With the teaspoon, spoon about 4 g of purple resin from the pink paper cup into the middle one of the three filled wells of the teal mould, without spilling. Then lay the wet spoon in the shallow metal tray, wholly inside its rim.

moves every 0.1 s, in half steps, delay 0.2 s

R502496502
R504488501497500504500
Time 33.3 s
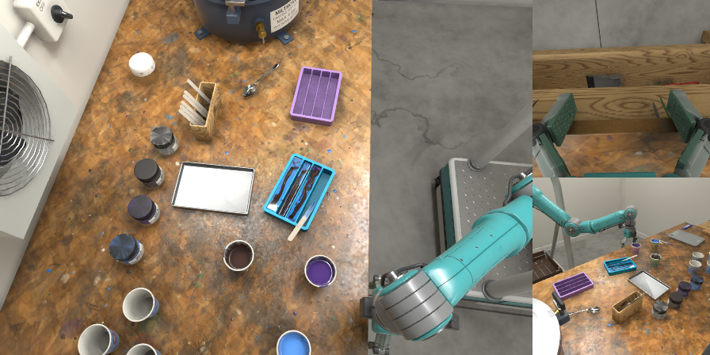C564 R542686262500600500487500401096

R504476501495500507500
R506456499491500515500
R506430499486500522500
R485418516481514525500
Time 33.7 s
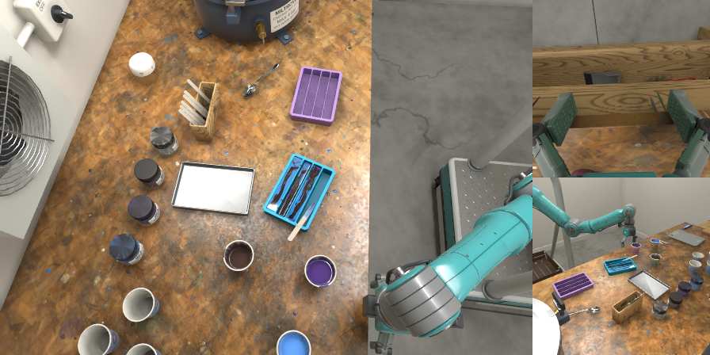C564 R542683262496600497487497401096

R450424542478536525500
R424434566476552520500
R411438580473560518500
R411442590471564515500
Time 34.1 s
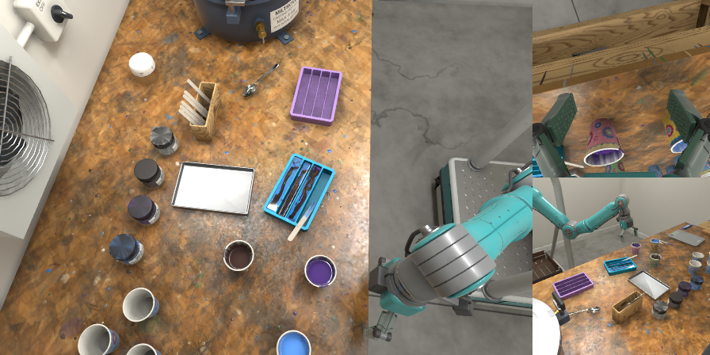C564 R535667268476596486472479406096

R416446597471564515490
R422450602469564515500
R426454609469562513480
R433460616467562513500
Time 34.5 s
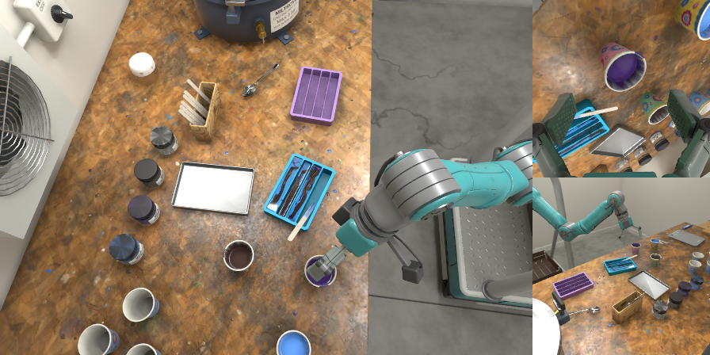C564 R516655288457589482436456437096

R441466620465562512469
R448476625465560512500
R455484630464560510460
R463496632464560510460
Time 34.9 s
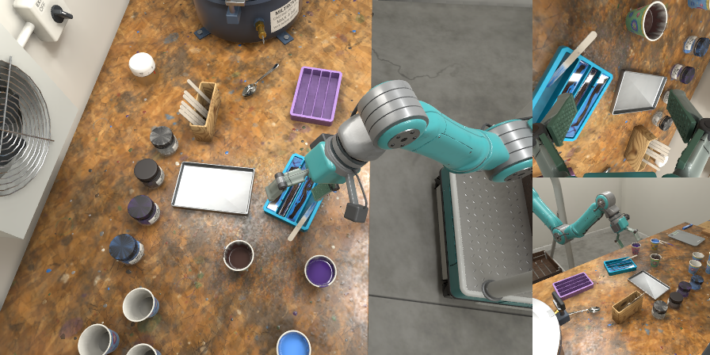C564 R501647314442580484422440485096

R471504633464558510460
R481516635464556508467
R489526634462556506473
R498534632462554506500
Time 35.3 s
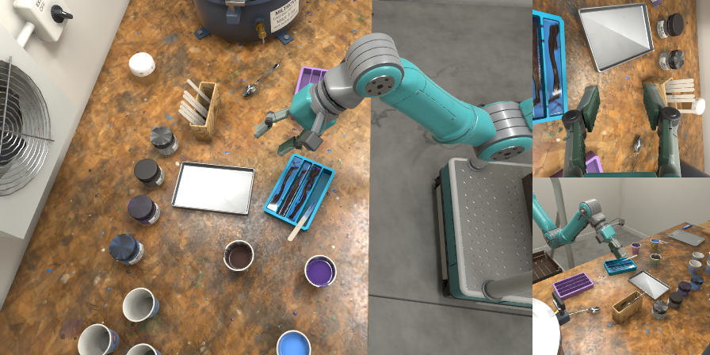C564 R493647343431572491431438537040

R506542631464552506479
R512546628464552506500
R519548627464552508485
R521540623466550510500
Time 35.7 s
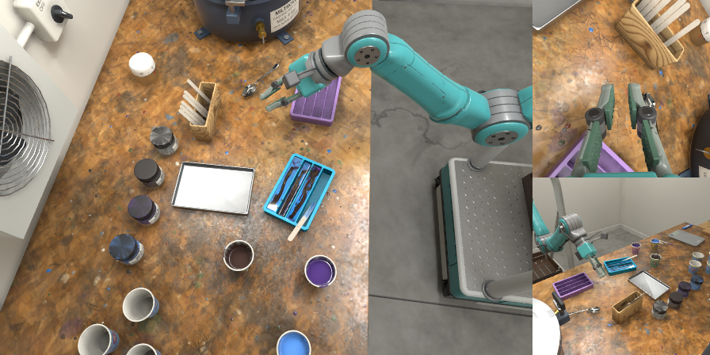C564 R493656373427568501457453577009

R525530616466546510500
R523520601470540511500
R518508584478534510500
R514502559485524507500
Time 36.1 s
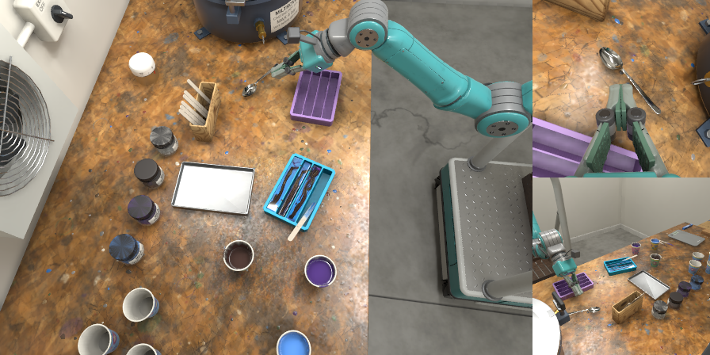C564 R497665399424564510492475596000

R510498536491514507500
R505496519495508503500
hold
hold
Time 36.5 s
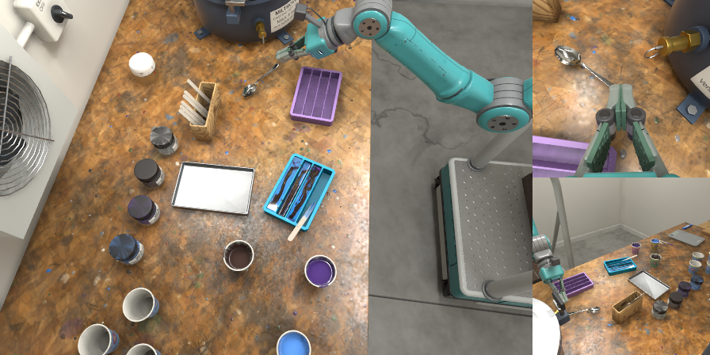C564 R500666411422561515508486599000

R502498498
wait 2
R502494498
hold
R502496498
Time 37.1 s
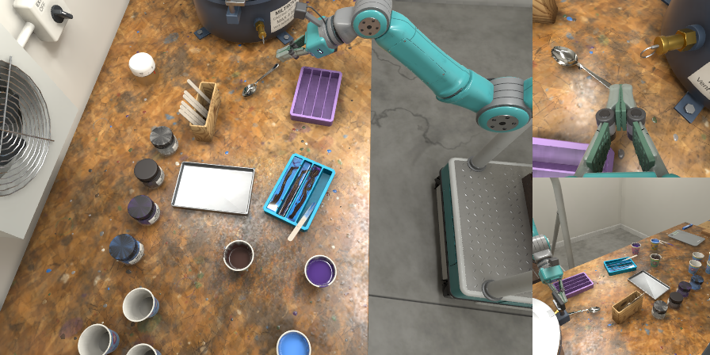C564 R500666411422561516509486599000

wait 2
R494502501
R485506504
R473512505
R466518506
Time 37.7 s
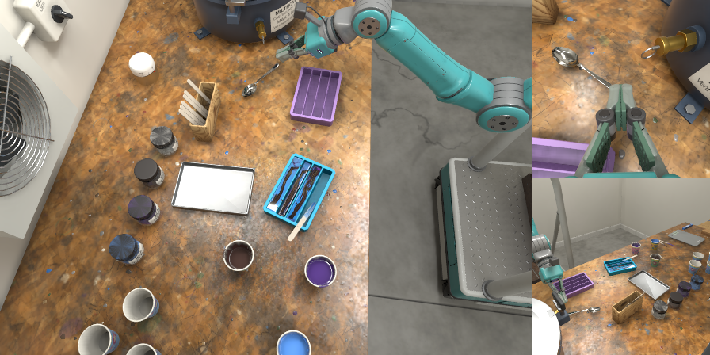C564 R499666411422561516509486599000

R464520506500502502500
R469516505
R482518501
R496516499500498500500
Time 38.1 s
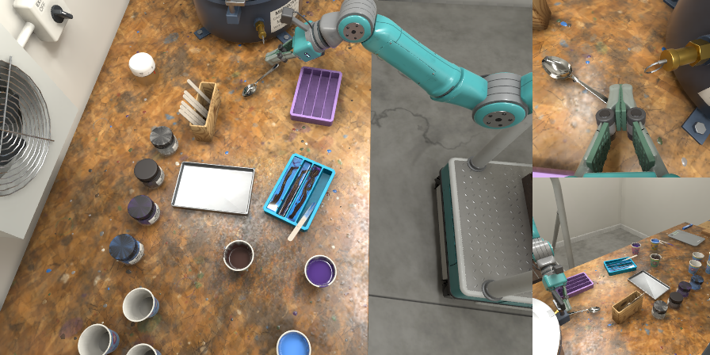C564 R492670413422561516509486599000

R512508490496490501500
R523502482494480501500
R527500474490472500500
R525498472488466500500
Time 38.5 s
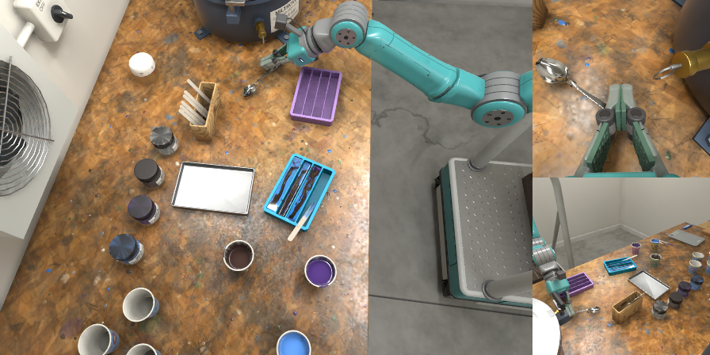C564 R490674412422561513507487599000

R523498473488464498500
R521498473488466498500
R518496479490476498500
R512494488494484499500
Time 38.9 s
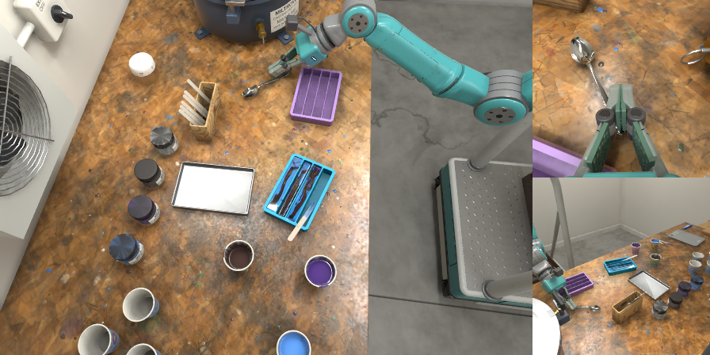C564 R495674406422561490483495598000

R505490495
R502480500500496500517
R502466502500488500500
R502460502500480500530
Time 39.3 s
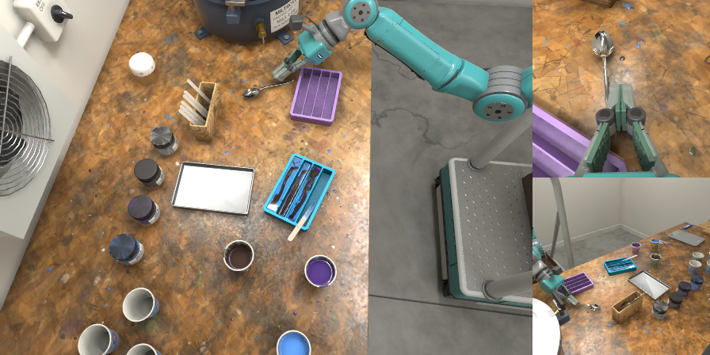C564 R497674403424561477470500596000

R500464500500478500500
R500474498500480500500
R502484498
hold
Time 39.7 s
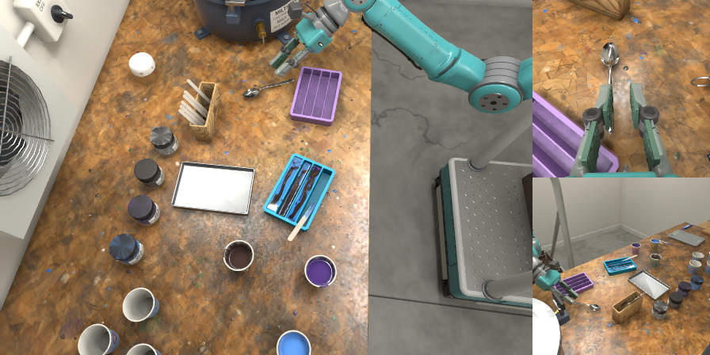C564 R497666403428561468459500591029

hold
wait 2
R502498500
R502498502
hold
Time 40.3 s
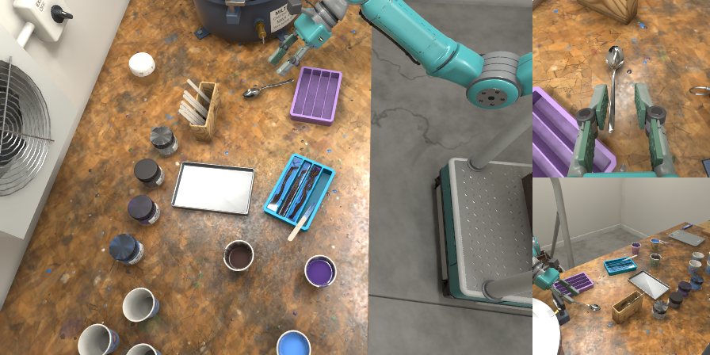C564 R497665403429561464455500589030

hold
hold
R499504492500502502487
R497510483497504504500
R494518477497506504500
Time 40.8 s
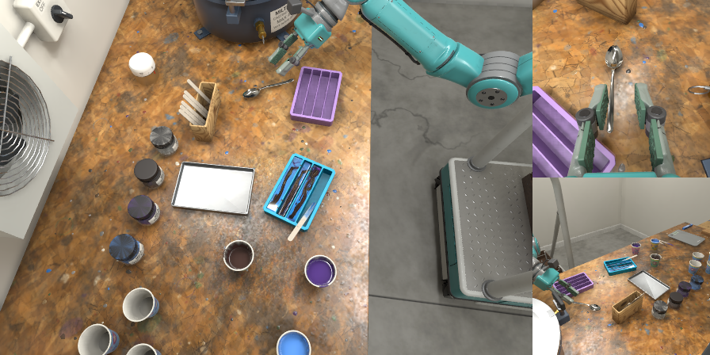C564 R497665403429561465455500589030

R494524477497508506500
R495522481
R498520489500504502500
R498516498500502502500
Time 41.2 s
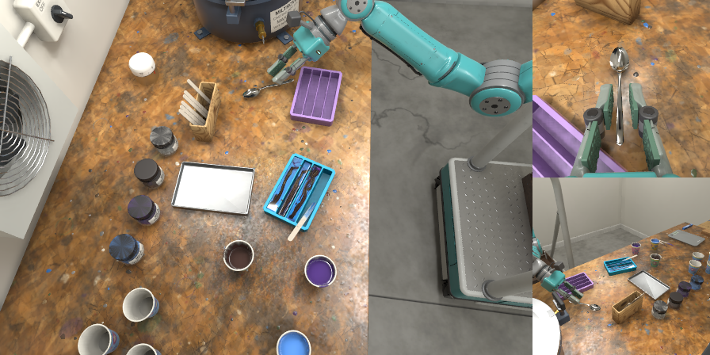C564 R496670399426558467459500591017

R500514498
R500508498
R500504498
R502502500
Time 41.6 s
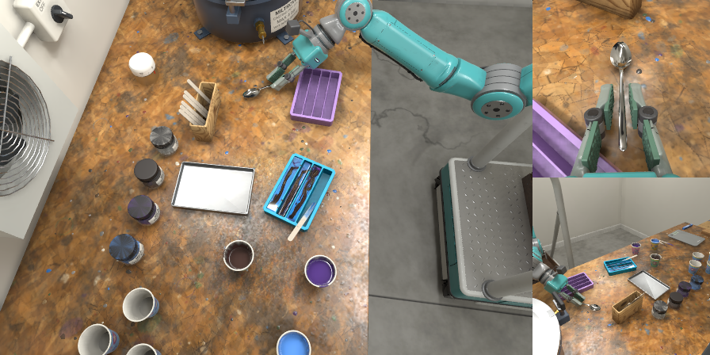C564 R495674398425557467460500592017

hold
R502498500500500500490
hold
hold
hold
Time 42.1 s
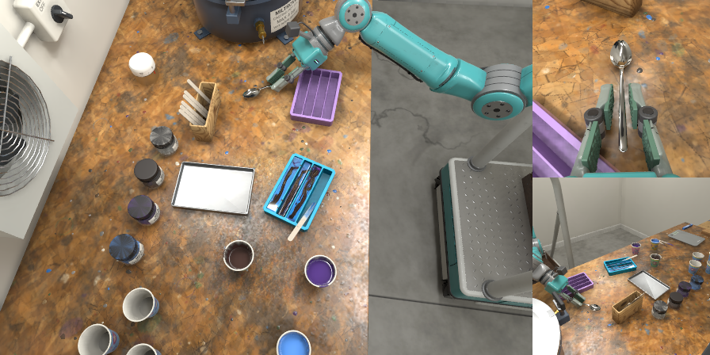C564 R495675398425557467460500592017

hold
hold
hold
R502498498500500500497
hold
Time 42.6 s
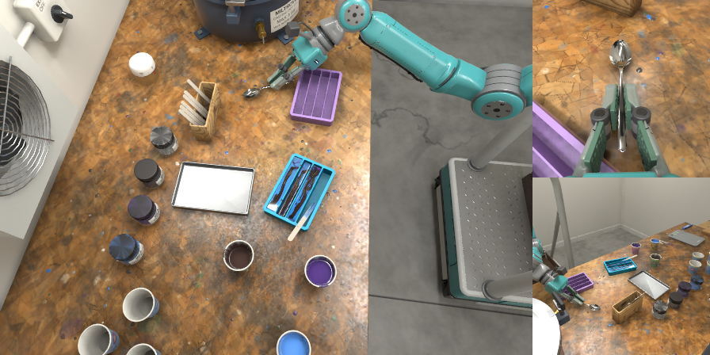C564 R495675398425557467460500592007

hold
R503486492500498500500
R507472485500496500500
R511450471500494500500
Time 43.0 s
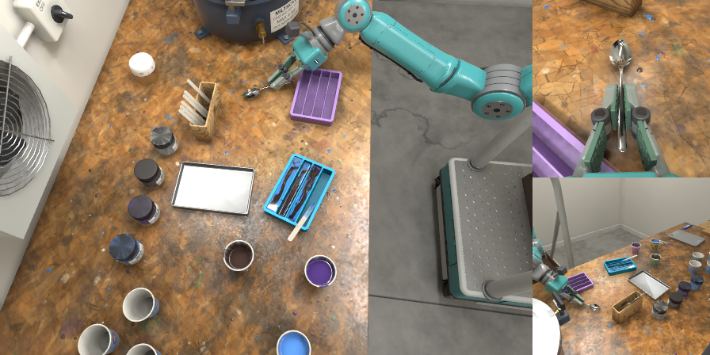C564 R495675398425557467460500592006

R513432458500492500500
R518428444500488500500
R521436435500484500500
R525454425500482502500
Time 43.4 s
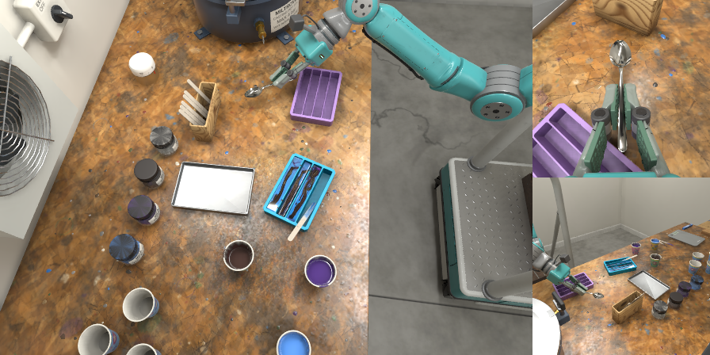C564 R497663390427557463455500589006

R527474413500480502500
R528488407500478500500
R528494405500478500500
R529498403500478500500
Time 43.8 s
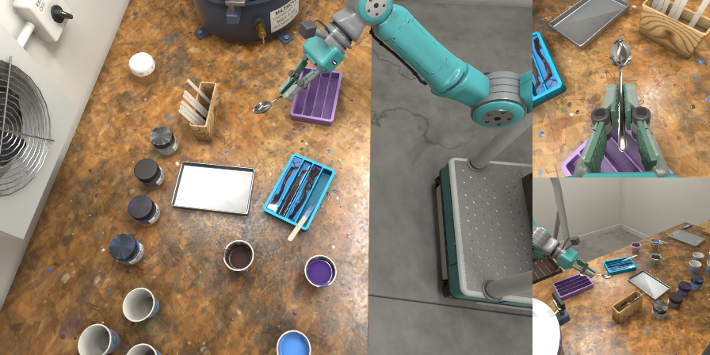C564 R502655373432557454443500582006

R529498403500476500500
R529498403500476500500
R527496403500478500500
R527498403498478500500
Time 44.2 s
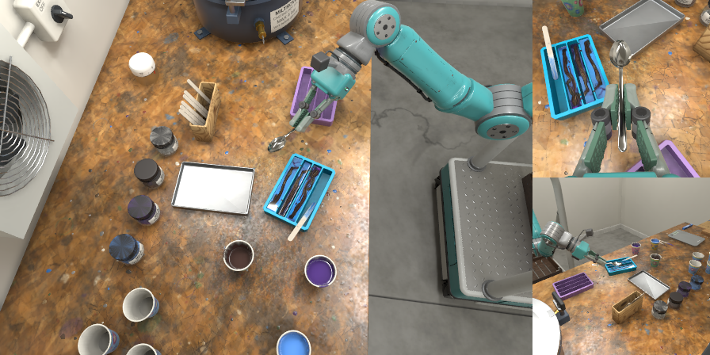C564 R508655351441558443430499571006

R527500403498478500500
R527500403500478500500
R527500401500478502500
R527502401500478502500
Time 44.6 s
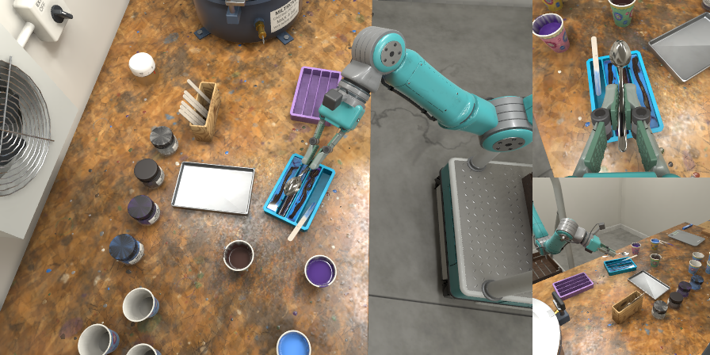C564 R514656330451557434419499559006

R527504403500478500500
R524504409500478500500
R522504421500482500500
R516500444500488500500
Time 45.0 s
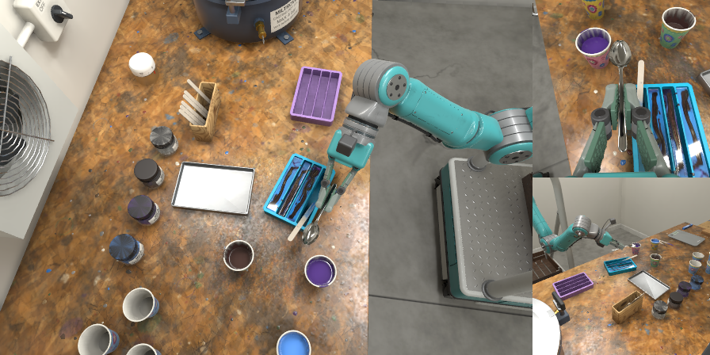C564 R519657308463558427411499545006

R510500467498492500500
R507498485
hold
hold
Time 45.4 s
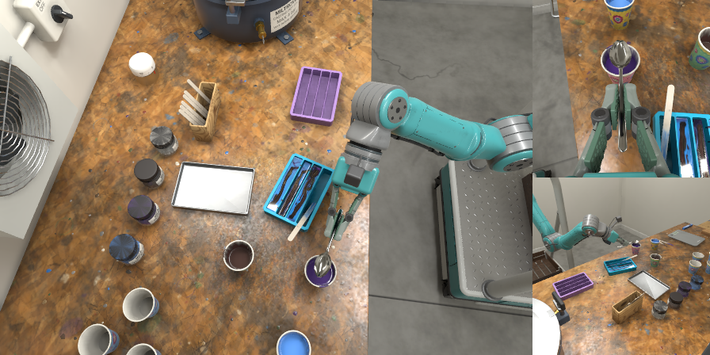C564 R522658297469557424407499537006

hold
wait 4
R500498502522500502500
R500496500544502504500
R501492492552500505500
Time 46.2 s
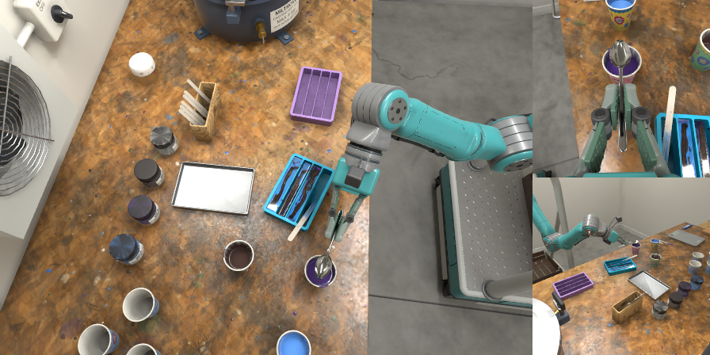C564 R522658297469559425407498537006

R500492490554496503500
R496492487555492501500
R497494483553490501500
R497496481546490502500
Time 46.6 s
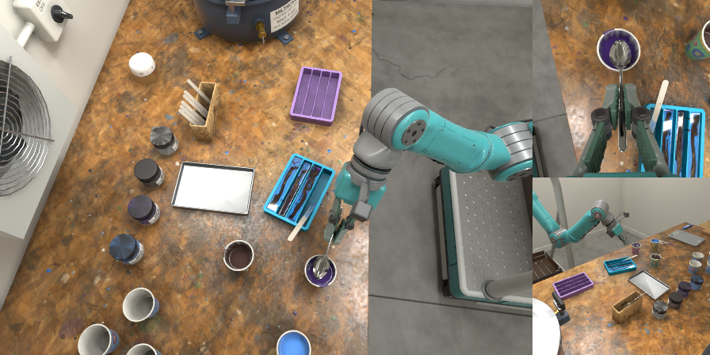C564 R521657295468582453407482531006

R499498484542488503500
R500500486530492501500
R500500488516498499500
hold
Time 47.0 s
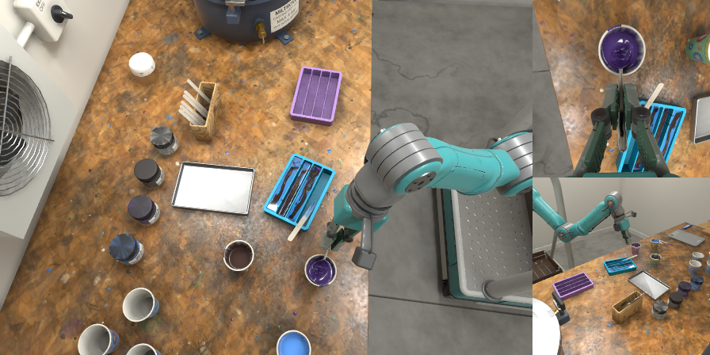C564 R520657291470593480405473516006

R500498502496502499500
R502498513478506500500
R507498519458512499500
R510504522441514498500
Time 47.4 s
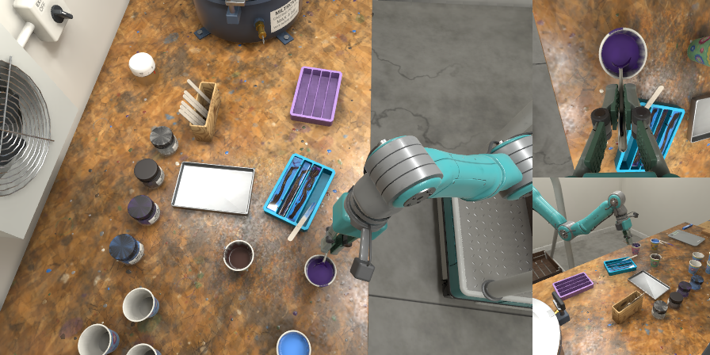C564 R520658290471594481405474516006

R508510522433512499500
R509510520429508502500
R507506517430504506500
R506502511445502511500
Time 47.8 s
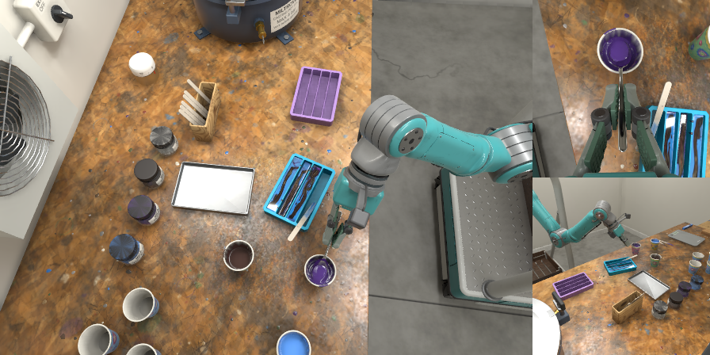C564 R521660295468578446407486534006

R503498505466500510500
R502492500489500504500
R502488500504500499500
R502488498507500497500
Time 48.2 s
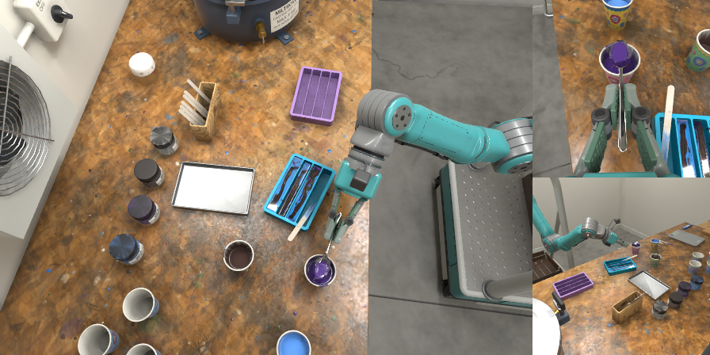C564 R522660296464554424408493539006

hold
R502498500
hold
hold
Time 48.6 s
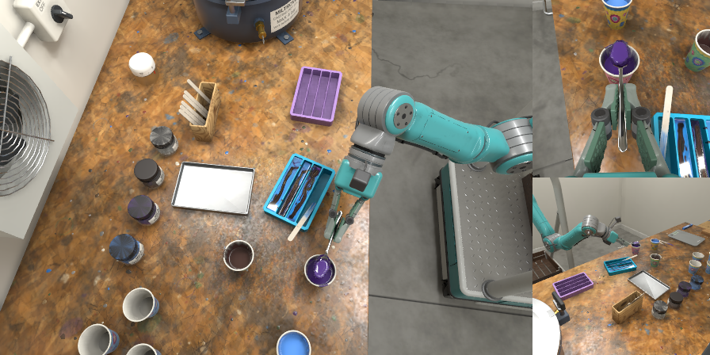C564 R522659296464557426408493539006

R502496500
hold
R502496498
hold
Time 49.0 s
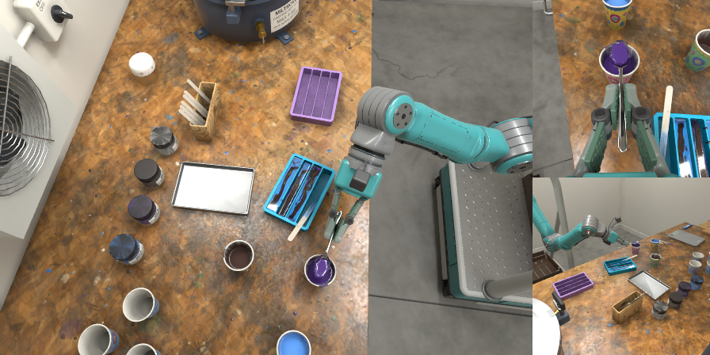C564 R522659296464557426408493539006

hold
R502496500
hold
hold
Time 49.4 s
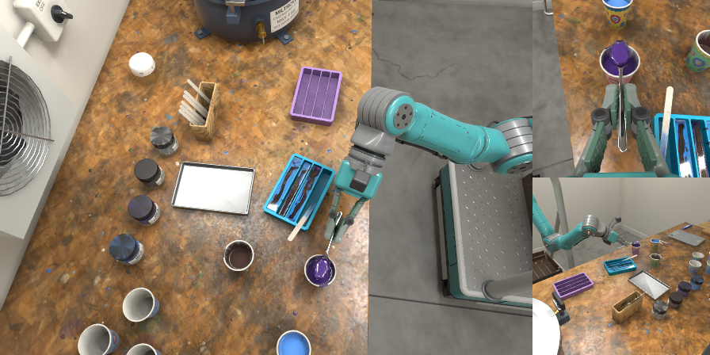C564 R522659296464557426408493539006

hold
hold
hold
hold
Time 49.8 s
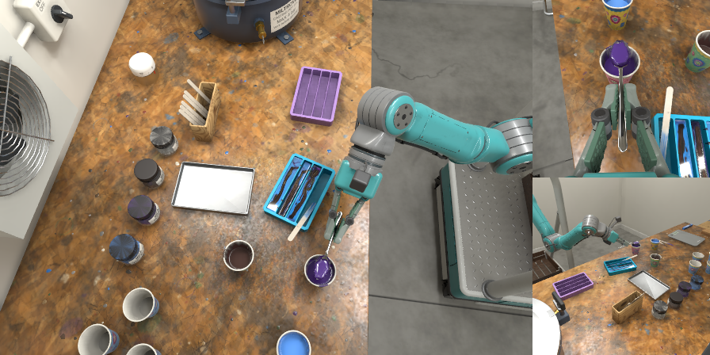C564 R522659296464557426408493539006

hold
hold
hold
hold
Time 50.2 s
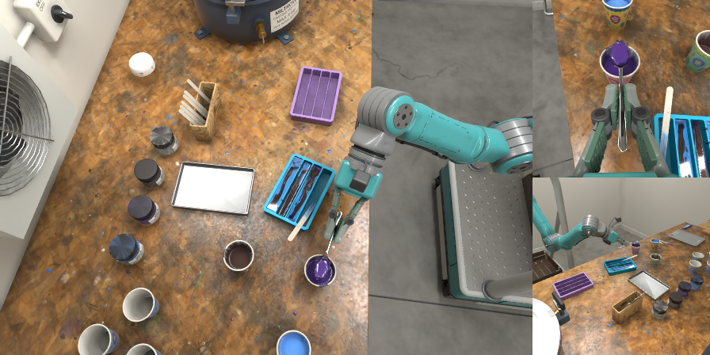C564 R522659296464557426408493539006

hold
hold
hold
hold
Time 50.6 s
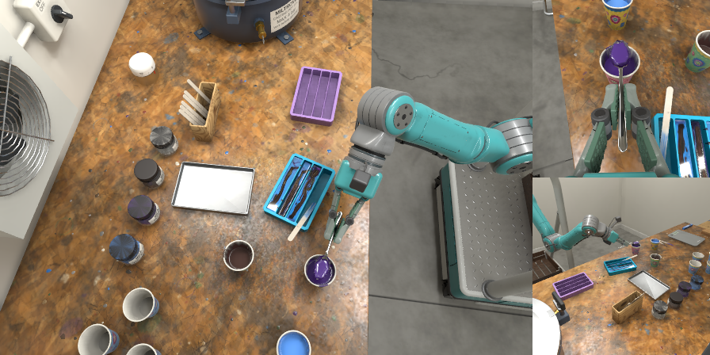C564 R522659296464557426408493539006

hold
hold
hold
hold
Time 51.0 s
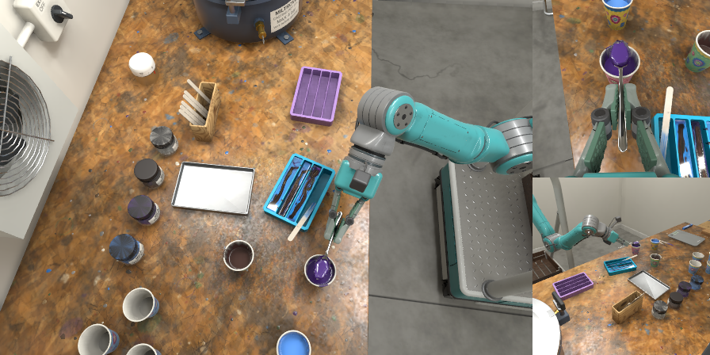C564 R522659296464557426408493539006

hold
hold
hold
hold
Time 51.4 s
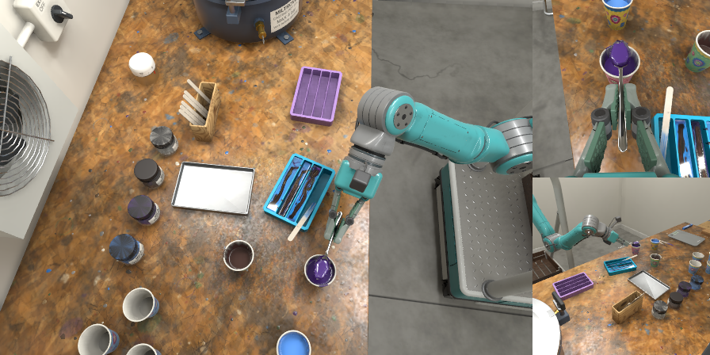C564 R522659296464557426408493539006

hold
R501498508496500499500
R497498518492500499500
R492494533
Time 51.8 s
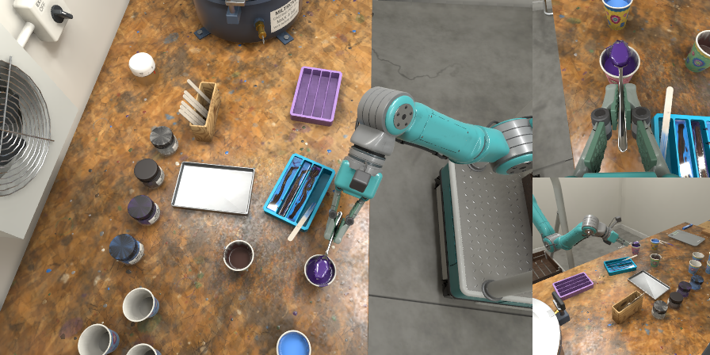C564 R522659296464556426408493539006

R488488549
R481486564502500500500
R476486579506500501500
R475492589510500502500
